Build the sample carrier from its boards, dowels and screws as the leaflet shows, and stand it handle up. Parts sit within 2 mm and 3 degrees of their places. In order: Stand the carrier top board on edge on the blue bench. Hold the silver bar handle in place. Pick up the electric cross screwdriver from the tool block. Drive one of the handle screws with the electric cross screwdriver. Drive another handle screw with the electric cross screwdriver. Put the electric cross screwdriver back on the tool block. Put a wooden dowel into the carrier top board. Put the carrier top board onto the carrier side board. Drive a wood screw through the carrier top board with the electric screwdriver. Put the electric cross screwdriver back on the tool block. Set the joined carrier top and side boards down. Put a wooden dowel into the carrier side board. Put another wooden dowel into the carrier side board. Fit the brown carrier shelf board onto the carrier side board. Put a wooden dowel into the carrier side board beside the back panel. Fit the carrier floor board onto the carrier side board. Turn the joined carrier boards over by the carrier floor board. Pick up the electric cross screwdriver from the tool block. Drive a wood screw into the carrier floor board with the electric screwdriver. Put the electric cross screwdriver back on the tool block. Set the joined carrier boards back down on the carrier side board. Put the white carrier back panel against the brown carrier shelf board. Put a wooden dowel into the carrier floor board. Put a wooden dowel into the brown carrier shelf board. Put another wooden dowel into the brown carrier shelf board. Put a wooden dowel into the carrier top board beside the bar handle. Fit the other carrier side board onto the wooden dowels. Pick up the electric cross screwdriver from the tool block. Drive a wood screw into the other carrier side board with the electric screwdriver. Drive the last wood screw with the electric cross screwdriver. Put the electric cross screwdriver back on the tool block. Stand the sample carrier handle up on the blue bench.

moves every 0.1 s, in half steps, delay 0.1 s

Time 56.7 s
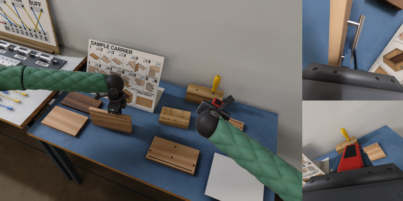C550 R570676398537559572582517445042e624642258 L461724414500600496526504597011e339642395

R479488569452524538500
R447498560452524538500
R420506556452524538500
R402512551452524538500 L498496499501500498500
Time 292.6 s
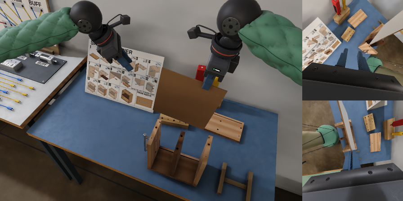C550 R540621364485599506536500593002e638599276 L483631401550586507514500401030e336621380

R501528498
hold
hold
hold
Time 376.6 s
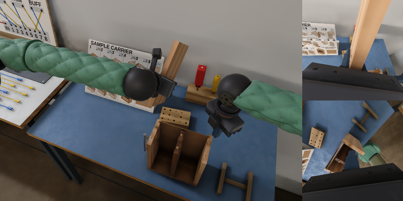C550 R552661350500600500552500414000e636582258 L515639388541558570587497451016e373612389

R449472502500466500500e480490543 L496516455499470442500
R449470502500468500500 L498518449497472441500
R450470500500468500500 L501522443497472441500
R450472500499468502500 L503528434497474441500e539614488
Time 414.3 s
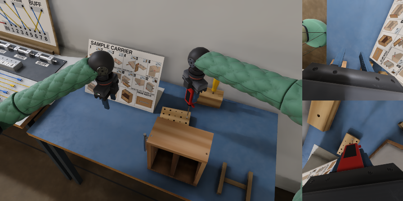C550 R545692415499600499547500412042e606602308 L458683401500600500538500592044e346673364

R500504497
R501502496
R501500496
R501502496
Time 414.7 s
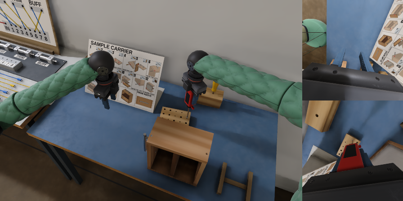C550 R545693415500600500547500412042e606603308 L457682401500600500538500592044e346673364

hold
hold
R500494497
R501488498
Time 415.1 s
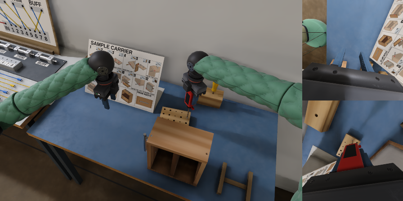C550 R545694415500600500547500412042e606603308 L458683401500600500538500592044e346673364

R501482498e488500511
R500476497e489498509
R501468496e491494508
R501462496
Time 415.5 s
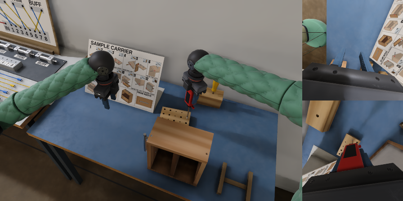C550 R545691415500600500547500412042e606600308 L458683401500600500538500592044e346673364

R501452498
R500450497
R503464497
hold
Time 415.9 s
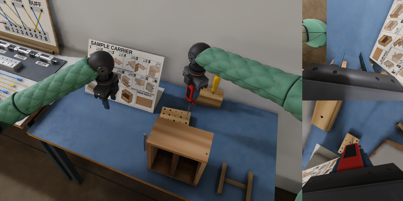C550 R545683415500600500547500412042e607597307 L458683401500600500538500592044e346673364

hold
hold
R502458470500498500500e505482491
R502420442500496500500e523462470
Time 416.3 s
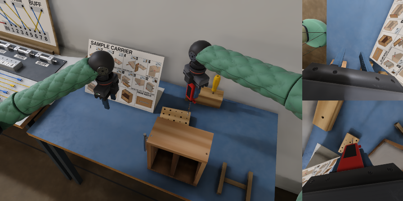C550 R545682414500600499547500412042e608595305 L458683401500600500538500592044e346673364

R505396426502496501500e532458459
R502400423500496500500e529462459
R503404424500496500500e527464458
R503408424497494500500e523460457
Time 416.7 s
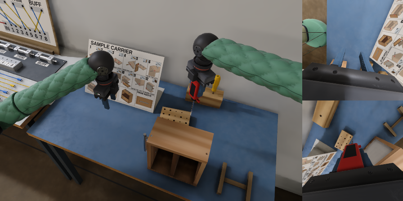C550 R546665402500600501549501413042e614586296 L458682401500600500538500592044e346673364

R504412420499494502500
R504414417500494500500
R503414412500494500500e526468446
R503418409e524468447
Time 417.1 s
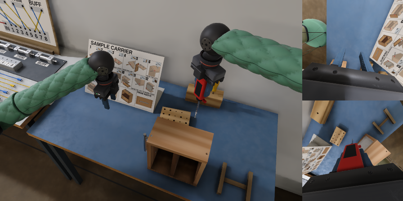C550 R546647386500600501553501415042e621578283 L458683401500600500538500592044e346673364

R503422406500494500500e525476445
R504426402498494499500e526482441
R505432400497494500500e526484438
R505442397499494502500e525488435
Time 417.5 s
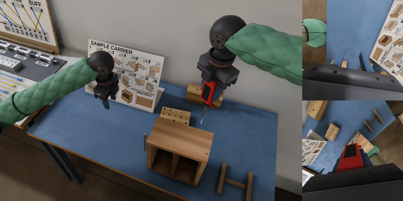C550 R547630364500600501556500417042e629570265 L458682401500600500538500592044e346673364

R503452393500492500500e528494432
R503468393500492500500e525504435
R501506418e522516455
R501538449497498500500e515526482
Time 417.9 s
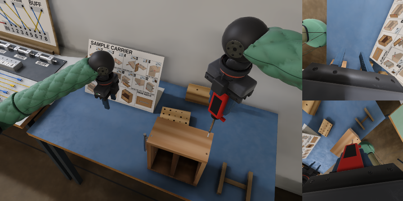C550 R548623344500600501560501420042e635569250 L458682401500600500538500592044e346673364

R499536479497498500500e506520502
R499512494
hold
hold
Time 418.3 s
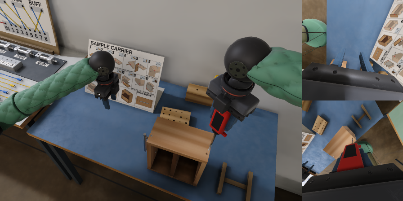C550 R548629340500600500561500421042e636571249 L458683401500600500538500592044e346673364

hold
hold
R498494496
R497494497
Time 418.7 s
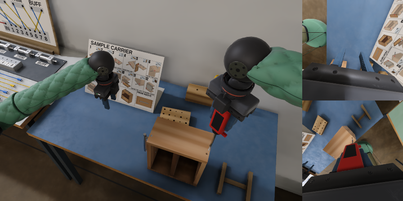C550 R548629339500600500561500421042e636571249 L458682401500600500538500592044e346673364

hold
hold
hold
R500510497
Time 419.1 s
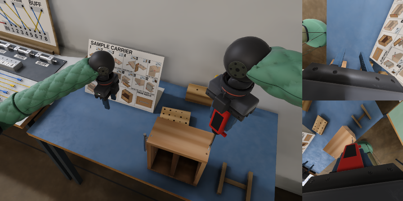C550 R547629339500600500561500421042e636571249 L458683401500600500538500592044e346673364

R501524498
R502528501
R502520501
R500514500
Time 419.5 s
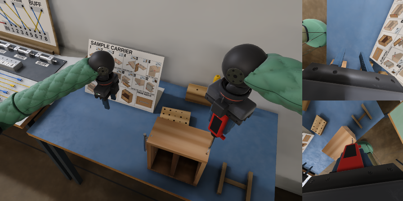C550 R548634340500600500561500421042e637574250 L458683401500600500538500592044e346673364

R498514496
R498516496
R498516496
R500508497
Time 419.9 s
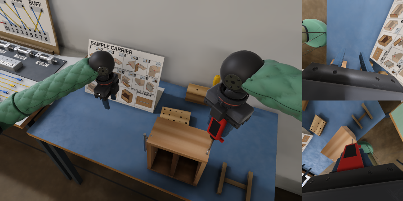C550 R548638340500600500561500421042e637576250 L458682401500600500538500592044e346673364

R500500497
R498496499
hold
hold
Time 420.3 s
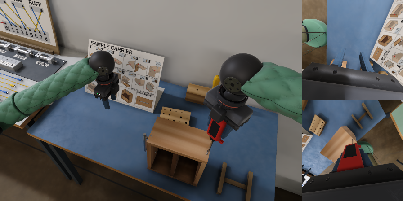C550 R548639340500600500561500421042e637577250 L458682401500600500538500592044e346673364

hold
hold
hold
hold
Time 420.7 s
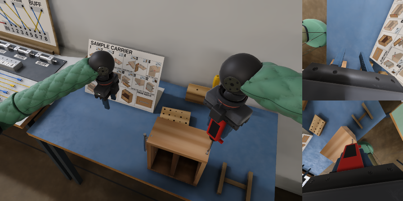C550 R548639340500600500561500421042e637577250 L458682401500600500538500592044e346673364

R498498499
R498504499
R500510497
R500510497
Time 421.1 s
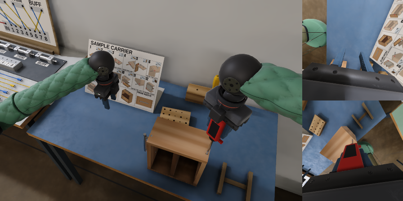C550 R548640340500600500561500421042e637577251 L458682401500600500538500592044e346673364

R500514497
R500518497
R501520498
R501522498
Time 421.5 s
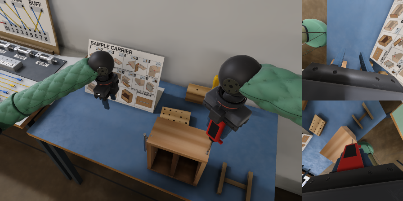C550 R548640340500600500562500421042e637577251 L458682401500600500538500592044e346673364

hold
hold
R501522498
hold
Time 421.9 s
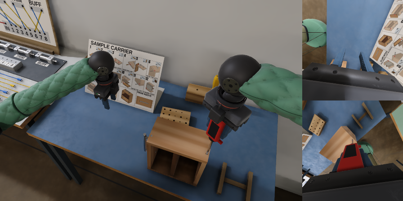C550 R548640340500600500562500421042e637578251 L458683401500600500538500592044e346673364

hold
hold
R500520497
R500520497
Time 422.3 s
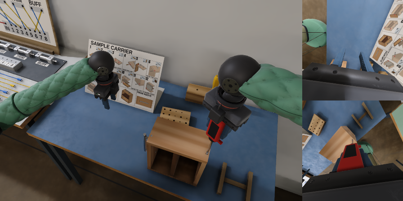C550 R548641340500600499562500421042e637578251 L458683401500600500538500592044e346673364

hold
R501520498
R501520498
R500520497502502501500
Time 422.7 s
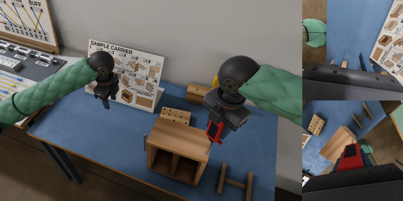C550 R548641340500600499562499421042e637578252 L458682401500600500538500592044e346673364

R500520497
hold
R501520498
R501520498
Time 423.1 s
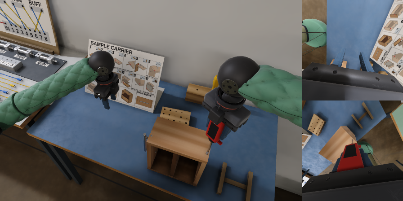C550 R548641340500600499562499421042e637578252 L458682401500600500538500592044e346673364

R500520497
R500520497
R500520497
hold
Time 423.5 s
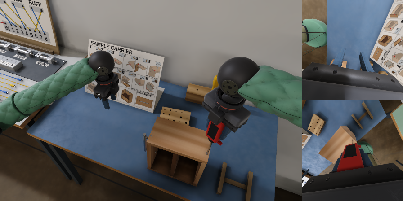C550 R548642340500600499562500421042e637578252 L458682401500600500538500592044e346673364

R500520497
R500520497
R501520498
R501520498
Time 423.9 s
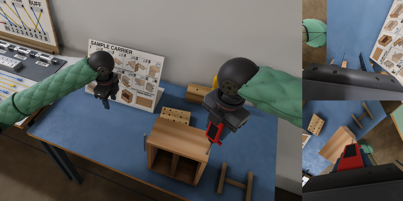C550 R548642340500600499562500422042e637579252 L458682401500600500538500592044e346673364

R500520497
R500520497
R500520497
R501520498
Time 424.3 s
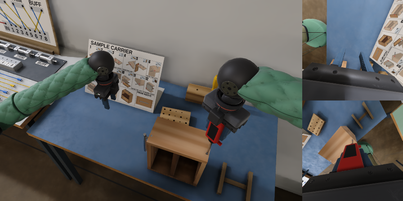C550 R548643340500600499562500422042e637579252 L458682401500600500538500592044e346673364

R500522497
hold
hold
hold
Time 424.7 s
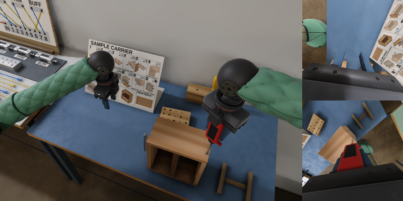C550 R548643340500600500562500422042e637579252 L458682401500600500538500592044e346673364

R501520498
hold
R500520497
R500520497
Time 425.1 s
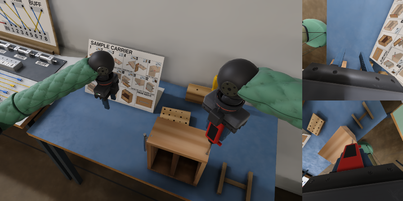C550 R548643340500600499562500422042e637579252 L458682401500600500538500592044e346673364

R500522497
hold
hold
hold
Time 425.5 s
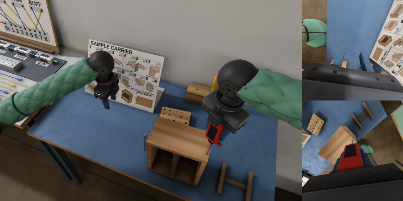C550 R548644340500600500562500422042e637579252 L458682401500600500538500592044e346673364

hold
hold
hold
hold
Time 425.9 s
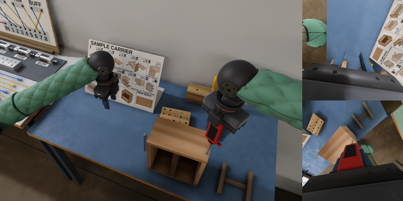C550 R548644340500600499562500422042e637579252 L458682401500600500538500592044e346673364

hold
hold
R500520497
hold
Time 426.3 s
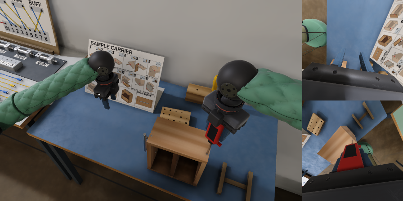C550 R548644340500600499563500422042e637579252 L458682401500600500538500592044e346673364

R501522498
R501522498
hold
hold
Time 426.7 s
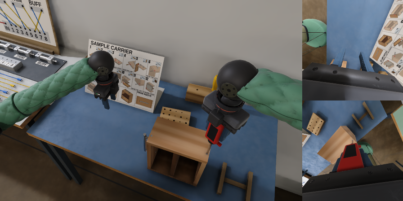C550 R548644340500600499563500422042e637580252 L458682401500600500538500592044e346673364

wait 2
R500514497
R500504497
R500492497
R500478497
R500460497
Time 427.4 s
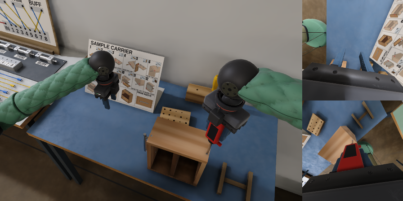C550 R548643340499600499561500421042e638579251 L458683401500600500538500592044e346673364

R498452496
R497464495
Re495494509
hold
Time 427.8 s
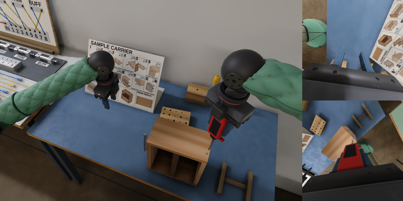C550 R548636340500600500561500421042e637577250 L458682401500600500538500592044e346673364

hold
hold
hold
R502472525500506500500
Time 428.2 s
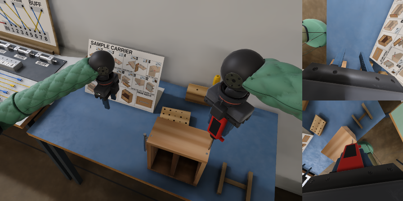C550 R548637340499600500561500421042e637577250 L458682401500600500538500592044e346673364

R506454555500514500500
R510462584500520500500e473482561
R512486601500524500500e468488572
R513502610501528498500e465494580
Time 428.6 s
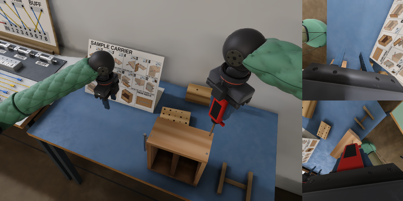C550 R550631356499600499550500414042e633573260 L458682401500600500538500592044e346673364

R512508607501528498500e465504580
R512512604503526500500e462508580
R512518604503526500500e461512582
R514524602503526500500e458516582
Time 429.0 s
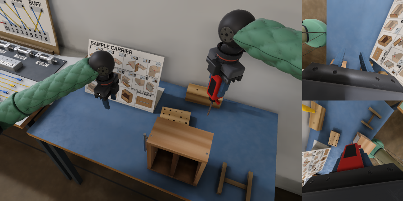C550 R553634379499600500533500406042e626573274 L458683401500600500538500592044e346673364

R515528604501526498500e454522587
R514532602501526498500e452524582
R512532601501524498500e449526583
R513538600502524501500e446532583
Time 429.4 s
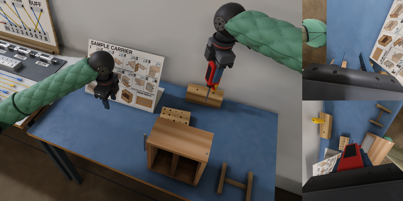C550 R556641401499600499515500401042e617576289 L458683401500600500538500592044e346673364

R513540597502524501500e444538583
R514544595503524500500e441540581
R513544594501524498500e434544583
R514548592501524498500e430552584
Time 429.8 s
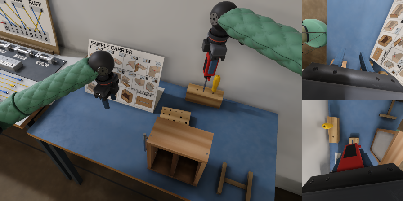C550 R558650422499600500498499400042e606582303 L458683401500600500538500592044e346673364

R514554592501524498500e424558585
R514558590503522500500e420562584
R512560588503522500500e410564583
R513560584501522498500
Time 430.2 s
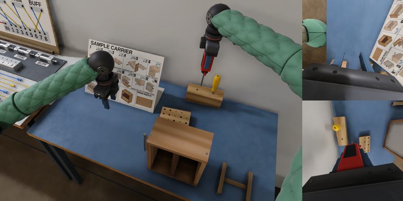C550 R561663442498600500481499402042e593591318 L458683401500600500538500592044e346673364

R511562577501520498500
R508568559501516498500
R506564534503510500500
R505540512
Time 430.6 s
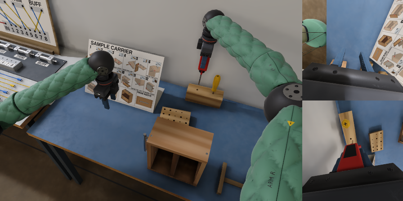C550 R562675454499600499471499404042e581601327 L457683401500600500538500592044e346673364

hold
R501494496501500498500
R499494494
R498500496
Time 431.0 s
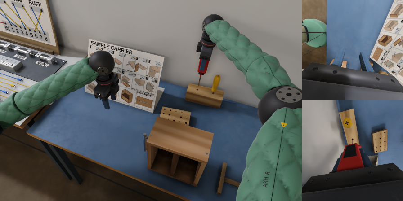C550 R563679456499600501470500405042e579605329 L458682401500600500538500592044e346673364

R500514497e462530520
R501530496e462532520
R501532496
R501526496
